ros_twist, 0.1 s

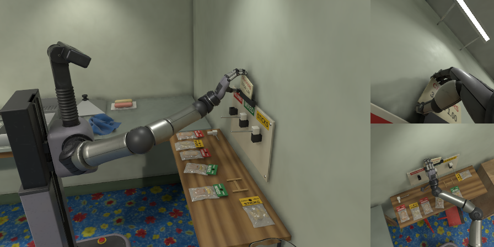R 715 -148 359, 100 -1 2, -2 -17 99, 64, tips 13 1 105, 17 78 105, 3 77 105, -10 78 102. Base. Camera 215 -1166 688, 23 88 -41, 96 -26 -2

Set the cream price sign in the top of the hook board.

twist: {linear: {x: 0.000, y: 0.000, z: 0.000}, angular: {x: 0.00, y: 0.00, z: 0.00}}
gripper: {position: 0.068}
thumb: {thumb_x: 0.000, thumb_y: -0.014, thumb_z: 0.000}
index: {index_x: 0.001, index_y: 0.012, index_z: 0.000}
middle: {middle_x: 0.000, middle_y: 0.010, middle_z: 0.000}
ring: {ring_x: -0.001, ring_y: 0.011, ring_z: 0.000}
cmd_vel: {linear: {x: 0.000, y: 0.000}, angular: {z: 0.00}}
